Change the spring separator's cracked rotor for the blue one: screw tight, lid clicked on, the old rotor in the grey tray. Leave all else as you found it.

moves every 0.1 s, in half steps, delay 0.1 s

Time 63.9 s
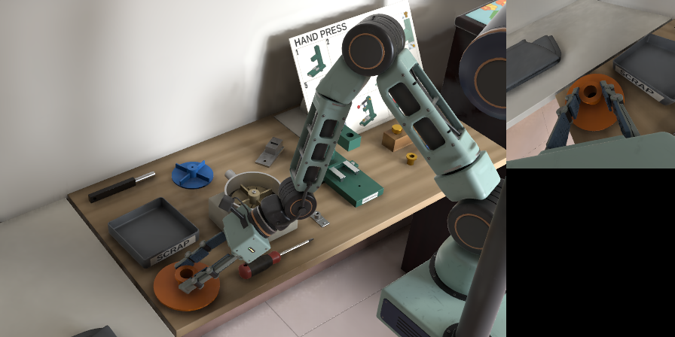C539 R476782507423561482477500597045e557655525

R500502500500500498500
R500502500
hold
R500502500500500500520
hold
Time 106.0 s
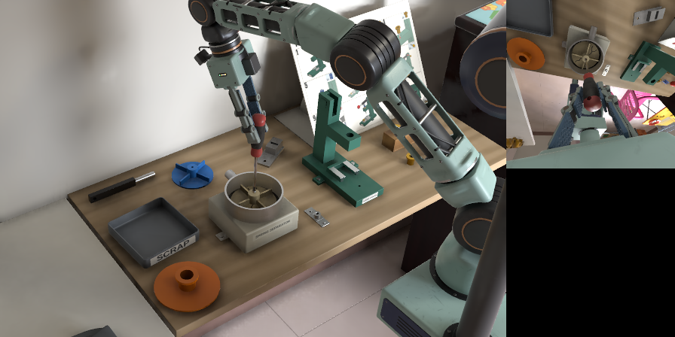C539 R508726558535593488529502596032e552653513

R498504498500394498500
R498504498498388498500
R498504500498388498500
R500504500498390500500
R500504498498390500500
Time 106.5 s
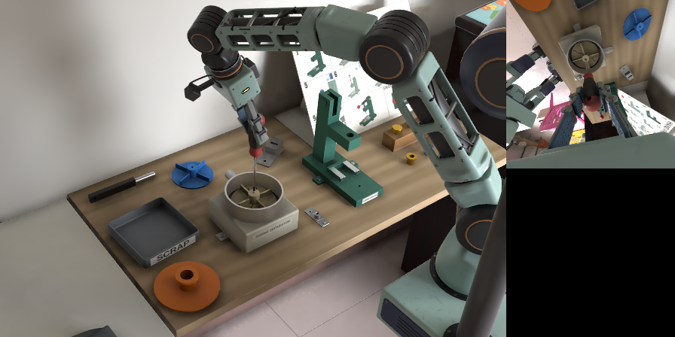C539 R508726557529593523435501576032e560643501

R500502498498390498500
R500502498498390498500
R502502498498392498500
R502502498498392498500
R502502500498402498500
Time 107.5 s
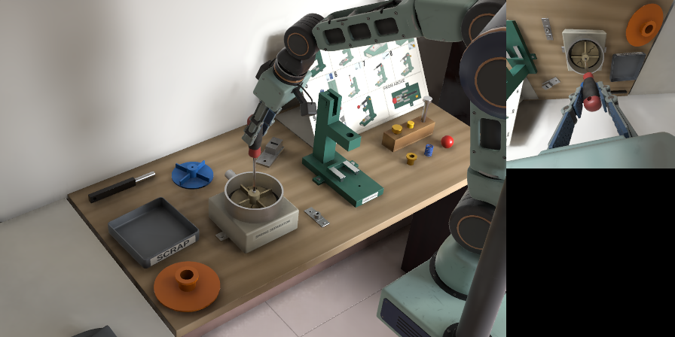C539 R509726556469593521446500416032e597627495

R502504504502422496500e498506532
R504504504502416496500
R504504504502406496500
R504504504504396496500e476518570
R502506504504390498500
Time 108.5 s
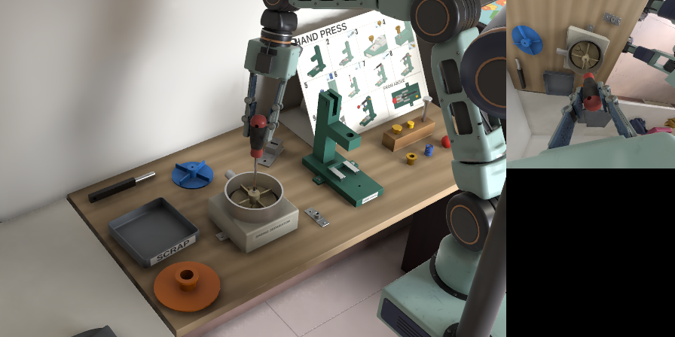C539 R510725558489593465596500471032e585640526

R498506504500388502500
R496506502500390502500
R496506502500400502500
R496506500500418502500
R498506500500436500500
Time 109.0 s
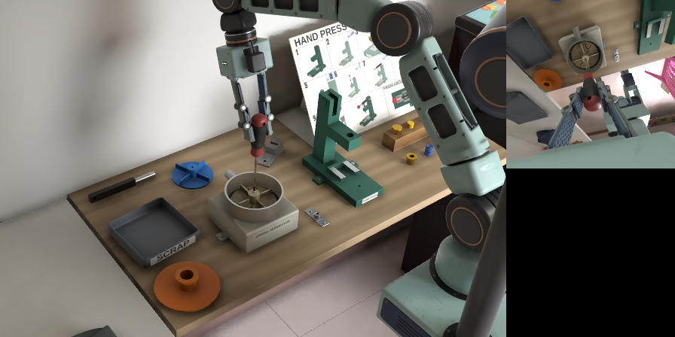C539 R509725559523593471578501563032e571653536

R498506500498454500500
R498506502498472500500
hold
hold
hold
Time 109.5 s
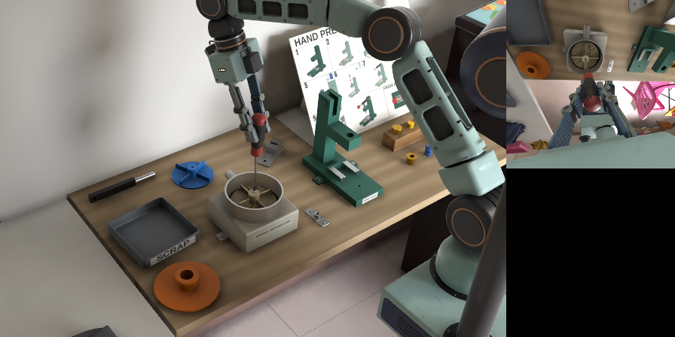C539 R509725559530593478556501583032e566655535

R500496498
R502488500500504500500
R502486498500520500500
R502492500500540500500
R502498502500564500500
R504500500500580500500
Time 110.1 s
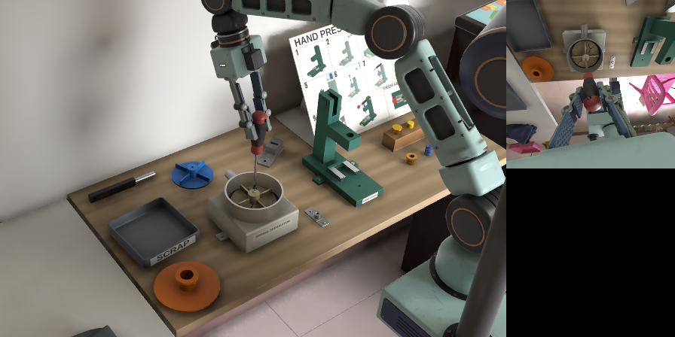C539 R509724558526593474568502573032e568654536

R504500498500596500500
R504500498502606500500e554452470
R504498498502610500500
R502496496500610500500
R500498496500608500500
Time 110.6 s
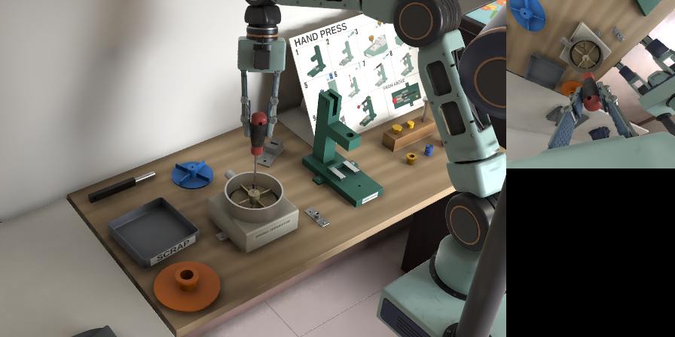C539 R510724558496593463600501492032e581644531

R500500498502608500500
R500498496502608500500
R500498496500606500500
R498498496500606500500
R498498498500606500500
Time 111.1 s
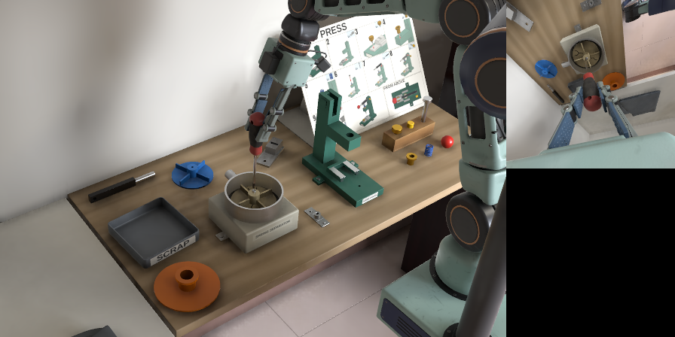C539 R510724557466593485544502410032e594631510

R496498498500594500500
R496498500500584500500
R496498500500582500500
R496500498500580502500
R496500500500580502500
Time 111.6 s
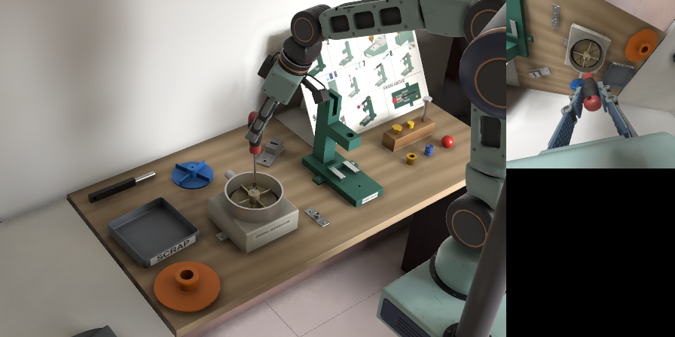C539 R509724557468593517459502409032e598627497

R496500500498580502500
R496500502498586502500
R496500502500588500500e451510508
R496500502500598500500
R496500502500606502500
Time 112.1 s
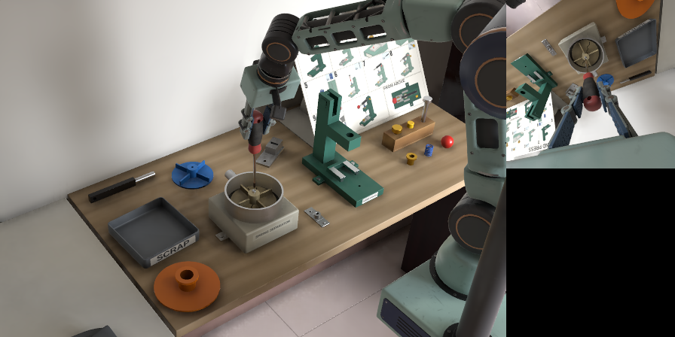C539 R509724557489593535407502464032e591629497

R500500506502608502500
R500502506502610500500
R500502504500610500500
R500502502500610502500
R504502502502610502500
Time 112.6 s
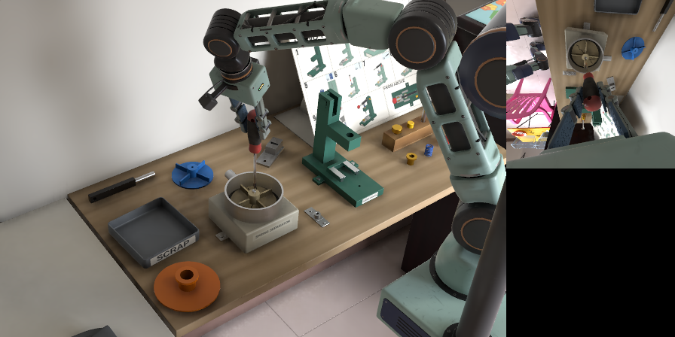C539 R508724558525593528421503561032e569638503

R504502502502608500500
R504502504500608500500
R504500504500608500500
R504500502500596500500
R502500502502584500500
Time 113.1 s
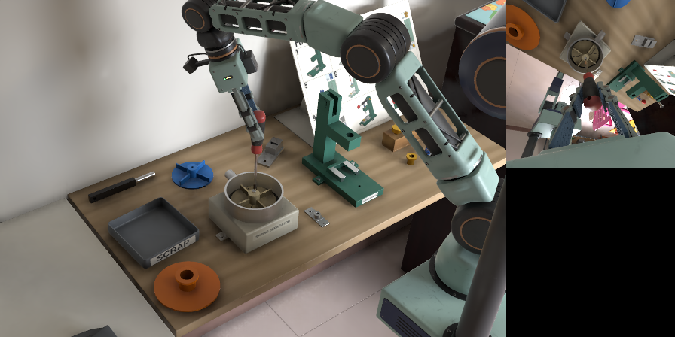C539 R508724558537593494512502599032e555651514

R502500500502564500500
R502500500500546500500e493506491
R502502498500524500500
hold
R500504500e494502494
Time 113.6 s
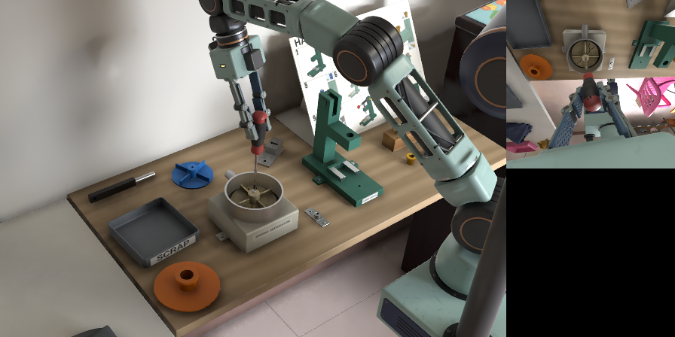C539 R509724559528593476561502579032e553654516

R500506502
R500508500500500500500
R500508500
hold
R500504500
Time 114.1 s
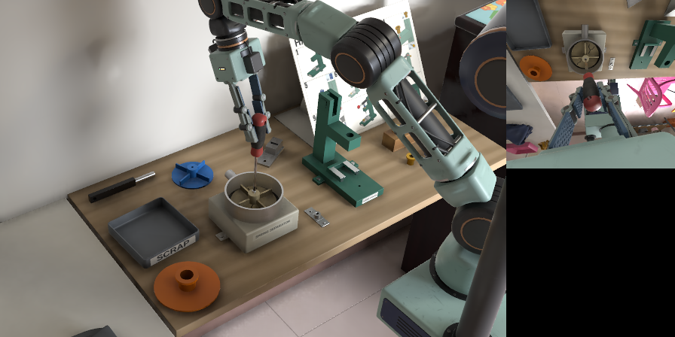C539 R509725559528593476562501579032e552654515

hold
hold
R498504500500482500500
R498504500500462500500
R498504500500442500500
R498504500500426500500
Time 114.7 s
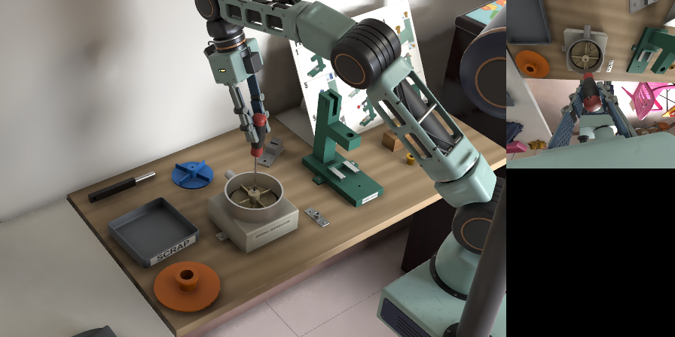C539 R509725559531593480551501586032e552654514

R498504500500412500500
R496504500500402498500
R498504500498400498500
R498504500498400498500
R500504498498398500500
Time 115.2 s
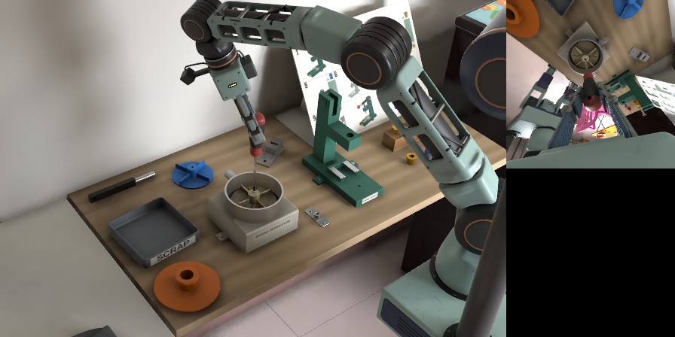C539 R508726558536593509472501596032e556647505

R500504498498404498500
R500504498498412498500
R500504498500426498500
R500504498500442498500
R500502500500460498500
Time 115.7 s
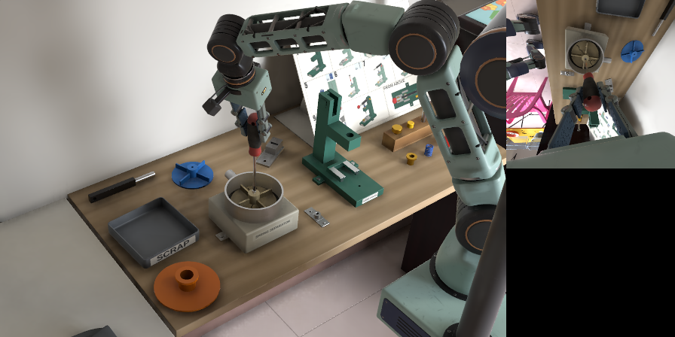C539 R508726557517593533409501542032e572635498

R500502502498480498500
hold
R500502500500500500500
R502502500
hold
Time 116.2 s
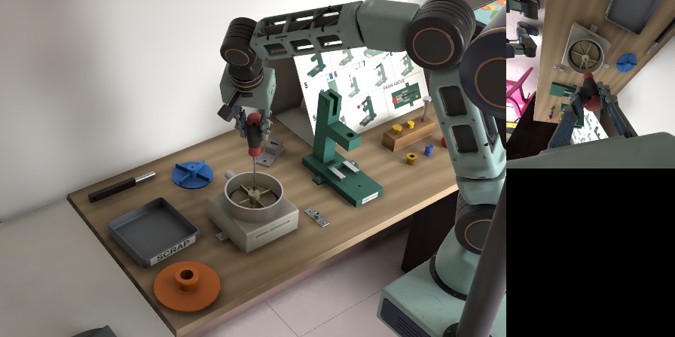C539 R508726557511593536403502524032e576633497

R502500502
R506484504498504504500
R516468505495506510500
R534462505488512523500
R548472500483516535500
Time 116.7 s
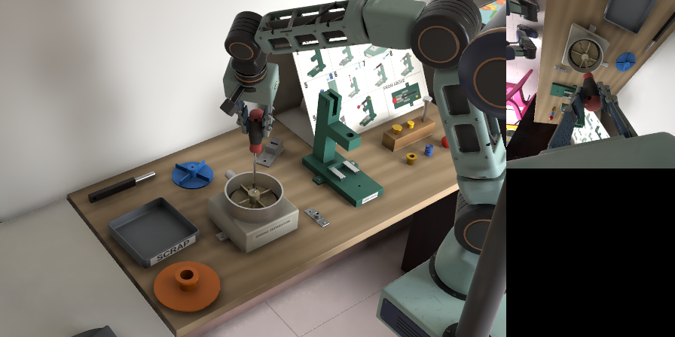C539 R510723558508594534403499526032e580632497

R553490492477520542500
R548508482473520542500
R542528475471522540500
R540542471469522538500
R537556467467520536500
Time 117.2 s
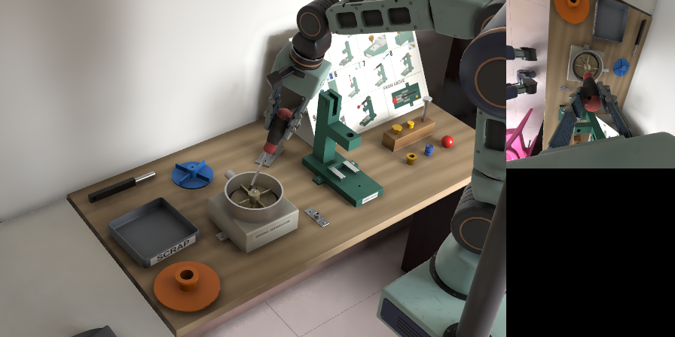C539 R522722555476596514415473546032e603626492

R533566464465520535500
R527578464463520533500
R523586464459518531500
R519590467460516529500
R512592469462514527500
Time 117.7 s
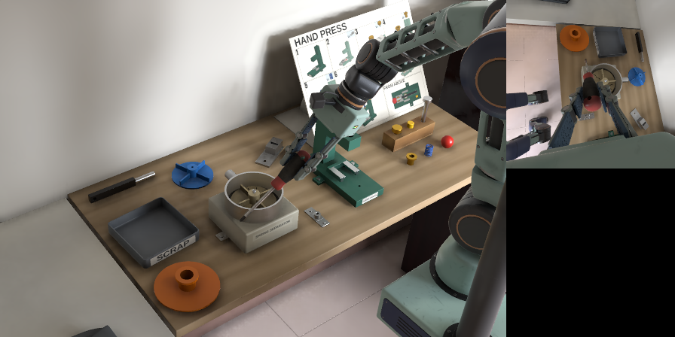C539 R531741545447584490437469571032e603627495

R510596471460512527500
R508596475462510525500
R506596480462510521500
R505594482462508519500
R505588488467506517500
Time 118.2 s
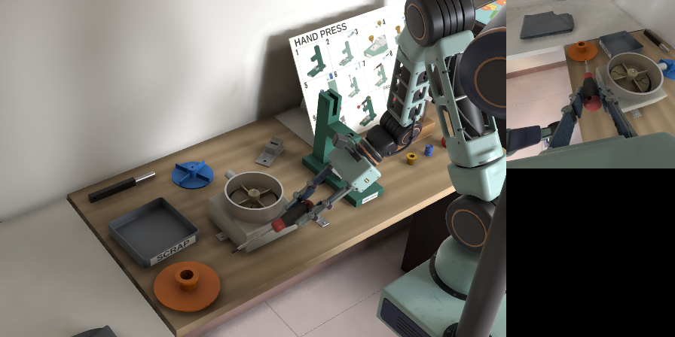C539 R533767538427561470452485586032e580643528

R505576492471504514500e474618606
R502560494479502508500e482592571
R502542498490502503500e491558537
R502522498e497528516
R500506498500500500500
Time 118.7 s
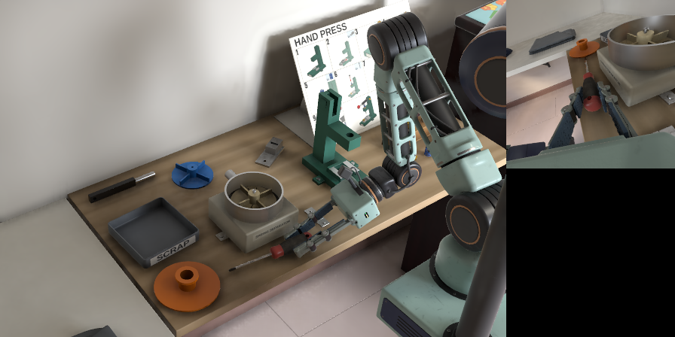C539 R534786537419544460456500590032e573670554

R500500500
R500500500
R500500500500500500520
hold
hold
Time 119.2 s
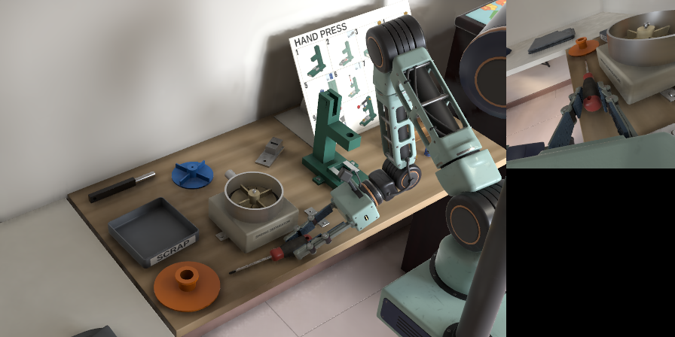C539 R534787537419544460456500590037e573671554

hold
hold
hold
R500478500
R500454500500502498500
R498432504500508494500
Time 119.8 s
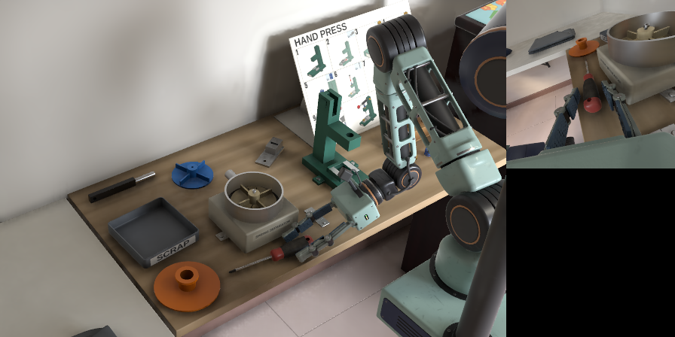C539 R534785537419544460456500590052e574669553

R495416508501514490497
R491404513503520488500
R484396521503524488497
R474398530503526486500
R465406541501526486497
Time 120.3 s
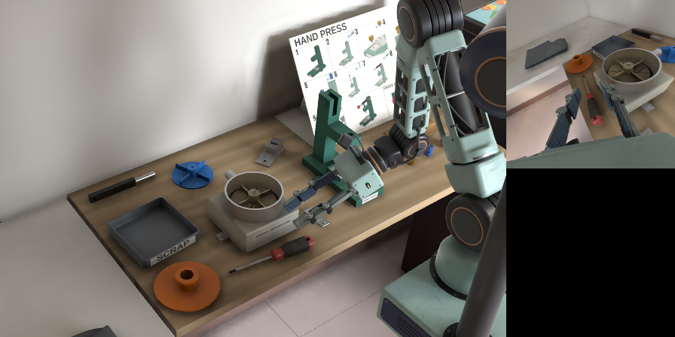C539 R532762540419552473470502595047e582642530

R451428556503530486500
R439456567503534486500
R433504561503534486500
R440546548503532488500
R460560529503526492500
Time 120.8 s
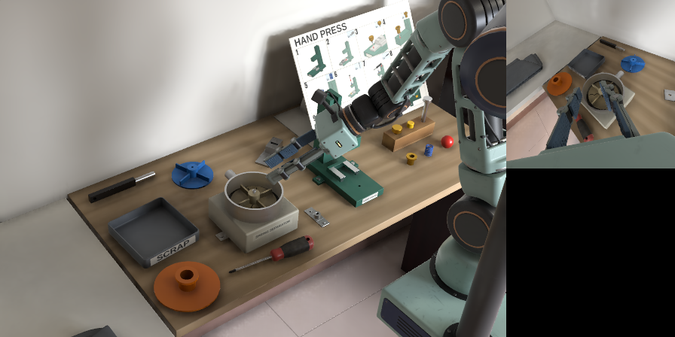C539 R518747554423564497498502600044e591631508

R477552512502518494500
R492534503
R498518500502504498500
hold
R500502500
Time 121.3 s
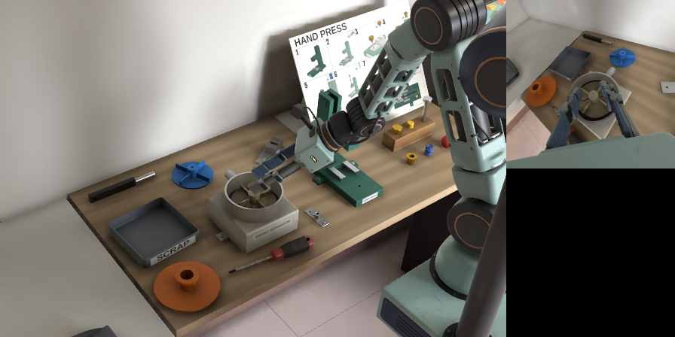C539 R512758558427567509512500599044e582634512

hold
hold
R496516500500500500496
R490532501
R490536501
